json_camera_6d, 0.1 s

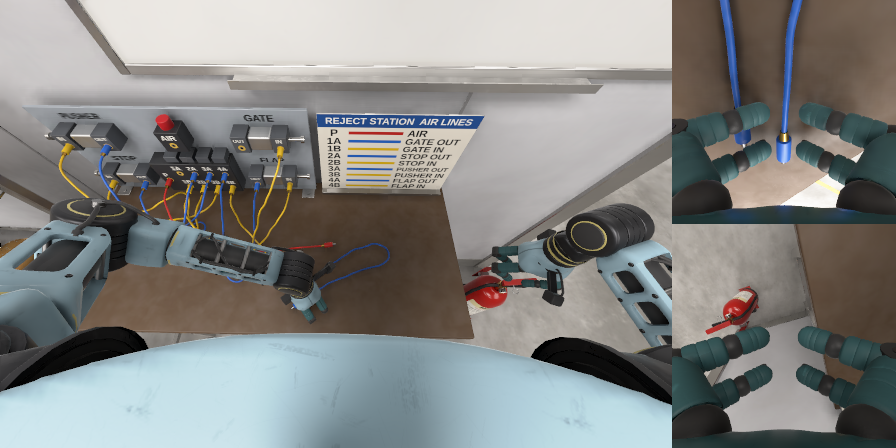R 391 112 556, 0 47 88, -95 -28 15, 20, tips 19 -18 109, 19 18 109, -19 18 109, -19 -18 109. L -78 196 661, -1 47 88, 60 71 -38, 20, tips 19 18 109, 19 -18 109, -19 -18 109, -19 18 109. Base. Head 1 62. Camera 675, 0 -47 -88
{"right": {"position": [0.391, 0.112, 0.556], "rotation": [-0.312, 0.838, -0.448, -0.950, -0.276, 0.146], "gripper": 0.020, "thumb": [0.019, -0.018, 0.109], "index": [0.019, 0.018, 0.109], "middle": [-0.019, 0.018, 0.109], "ring": [-0.019, -0.018, 0.109]}, "left": {"position": [-0.078, 0.196, 0.661], "rotation": [0.800, -0.526, 0.287, 0.600, 0.707, -0.376], "gripper": 0.020, "thumb": [0.019, 0.018, 0.109], "index": [0.019, -0.018, 0.109], "middle": [-0.019, -0.018, 0.109], "ring": [-0.019, 0.018, 0.109]}, "base": [0.000, 0.000, 0.000], "head": [0.022, 1.079]}

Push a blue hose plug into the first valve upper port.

{"right": {"position": [0.390, 0.113, 0.556], "rotation": [-0.312, 0.838, -0.447, -0.950, -0.275, 0.147], "gripper": 0.020, "thumb": [0.019, -0.018, 0.109], "index": [0.019, 0.018, 0.109], "middle": [-0.019, 0.018, 0.109], "ring": [-0.019, -0.018, 0.109]}, "left": {"position": [-0.078, 0.202, 0.672], "rotation": [0.801, -0.529, 0.280, 0.599, 0.708, -0.375], "gripper": 0.020, "thumb": [0.019, 0.018, 0.109], "index": [0.019, -0.019, 0.109], "middle": [-0.019, -0.018, 0.109], "ring": [-0.019, 0.018, 0.109]}, "base": [0.000, 0.000, 0.000], "head": [0.022, 1.078]}
